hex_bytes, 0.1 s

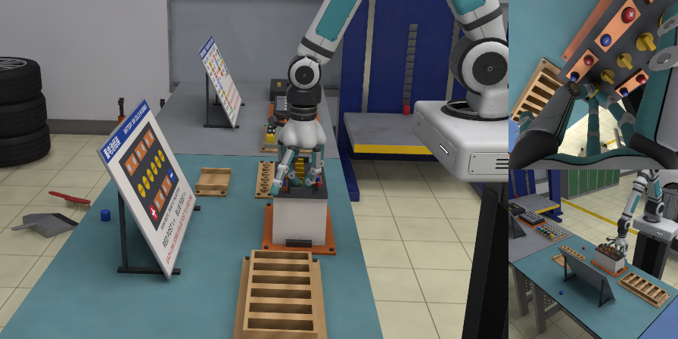R 112 524 1362, 0 100 0, 97 0 -25, 6, tips 0 -8 146, 113 -37 129, 6 9 145, -8 12 147, -113 -37 129. Base. Camera 684, 0 34 94, 100 -1 0

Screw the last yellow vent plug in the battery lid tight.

800800800800800800FFF80080D7FA8008008007F37F77F4800800800800800800800800800
